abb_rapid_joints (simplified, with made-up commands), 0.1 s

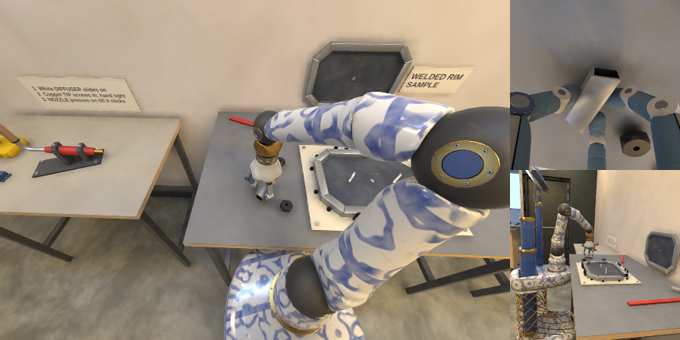R joints -88 -19 -74 130 -22 57 147, 360 18 29, 1 1 -100, -50 -87 -1, 26, tips 0 -25 146, 15 12 145, -15 12 144. Torso joints 393. Base. Camera 15 133 562, 62 -15 -77, -24 -97 0
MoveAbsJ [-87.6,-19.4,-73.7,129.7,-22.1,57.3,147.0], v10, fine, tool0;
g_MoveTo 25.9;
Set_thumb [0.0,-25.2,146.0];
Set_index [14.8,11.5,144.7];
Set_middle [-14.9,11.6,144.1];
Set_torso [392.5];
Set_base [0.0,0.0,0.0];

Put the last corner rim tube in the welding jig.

MoveAbsJ [-83.0,-22.8,-67.1,126.0,-22.9,64.7,146.9], v300, fine, tool0;
g_MoveTo 11.3;
Set_thumb [0.0,-17.8,143.3];
Set_index [12.0,6.9,142.0];
Set_middle [-11.7,7.1,142.4];
